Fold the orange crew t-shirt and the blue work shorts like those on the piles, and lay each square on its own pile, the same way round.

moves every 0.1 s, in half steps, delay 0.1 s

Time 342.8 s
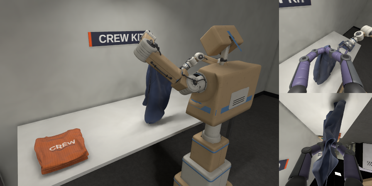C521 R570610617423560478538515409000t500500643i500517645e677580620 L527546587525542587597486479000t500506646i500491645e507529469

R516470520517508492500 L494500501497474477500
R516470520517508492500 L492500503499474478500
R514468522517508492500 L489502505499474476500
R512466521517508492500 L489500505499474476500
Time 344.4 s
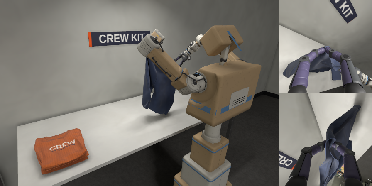C521 R577585637439574527526552418000t500500644i500516645e672548615 L515550595486542590558430542000t500506646i500491645e512525477

R504464515523504497500t500523485e490462481 L495502509507474479500
R502462514523504497500 L495502509507474479500
R502460516525504497500 L495502509507472479500
R502462516525504497500 L493502509507472479500
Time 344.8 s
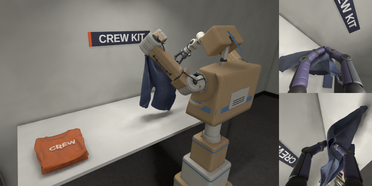C521 R577578641442571540525563426000t500500644i500516645e670540611 L513551597476541588537420548000t500506646i500491645e514523482

R500460514525504497500 L495504511507472479500
R501460512523504497500 L495504511507474479500
R501460512523504497500 L495502509509474479500
R501460512525504497500e486474480 L493502509509472479500
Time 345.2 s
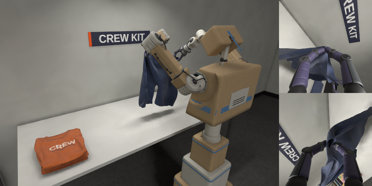C521 R577571645445564553525574437000t500500644i500516645e668536608 L511553600466542584515414549000t500506646i500491645e518522488

R499460512525504497500e487468476 L493504509507472479500
R499456512525504497500e485472476 L495504511507474479500
R497456512523504497500e482482480 L495504511507474479500
R497460512523504497500e482488484 L495502509506474481500
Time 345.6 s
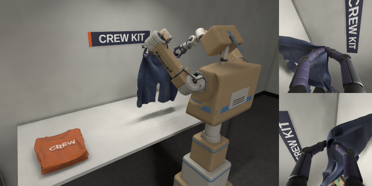C521 R576563648448556564526582449000t500500644i500516645e666530604 L509554603457544579492411545000t500506646i500491645e522521495

R497466510520504498500 L497502508506478483500
R499470506516504500500 L497500506504482486500
R500478502510502499500 L498500504503488490500
R500486500506502499500 L500498500502492496500
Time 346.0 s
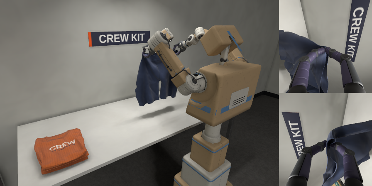C521 R576556651450548572526588459000t500500644i500516644e664527601 L508555605451547574475412540000t500506646i500491645e526521501

hold
R502496496502500500500
hold
hold
